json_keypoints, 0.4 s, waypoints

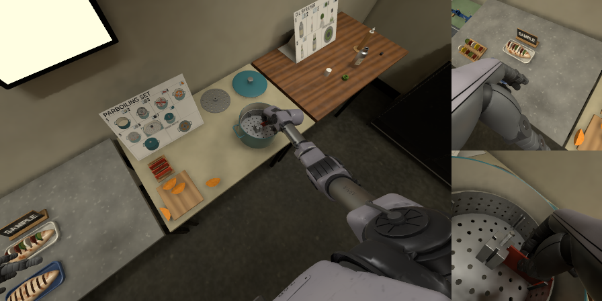R 536 -533 76, 8 -2 -100, 99 -7 8, 0, tips 15 40 124, 21 54 125, 5 52 125, -12 43 56, -28 41 51. L 426 385 446, 3 -51 -86, -47 -77 44, 96, tips 15 12 123, 26 -105 124, 5 -106 125, -16 -106 122, -40 -102 103. Base. Head -35 66. Camera 209 -34 933, 33 -23 -91, -57 -82 0
{"right": {"points": [525.6, -530.5, 195.2, 525.7, -532.2, 74.8, 545.6, -533.6, 76.5], "thumb": [14.9, 39.7, 124.0], "index": [21.0, 53.6, 125.1], "middle": [5.0, 52.0, 125.1], "ring": [-11.8, 43.0, 56.0], "little": [-27.9, 40.8, 50.6]}, "left": {"points": [422.2, 446.1, 548.6, 398.8, 340.2, 471.1, 453.1, 429.1, 420.1], "thumb": [15.0, 12.0, 123.1], "index": [25.9, -105.5, 124.4], "middle": [5.0, -106.2, 125.3], "ring": [-16.1, -106.4, 121.7], "little": [-39.7, -102.0, 103.2]}, "base": [0.0, 0.0, 0.000], "head": [-0.612, 1.152]}

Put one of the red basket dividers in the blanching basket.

{"right": {"points": [525.8, -530.7, 185.1, 526.0, -532.1, 64.7, 545.9, -533.6, 66.5], "thumb": [16.1, 52.9, 118.9], "index": [20.0, 46.1, 122.3], "middle": [5.0, 45.3, 121.4], "ring": [-11.7, 43.1, 56.0], "little": [-27.7, 40.8, 50.5]}, "left": {"points": [422.3, 446.1, 548.7, 399.0, 340.2, 471.2, 453.2, 429.2, 420.2], "thumb": [15.0, 11.9, 123.1], "index": [25.9, -105.4, 124.4]}, "base": [0.0, 0.1, 0.000]}
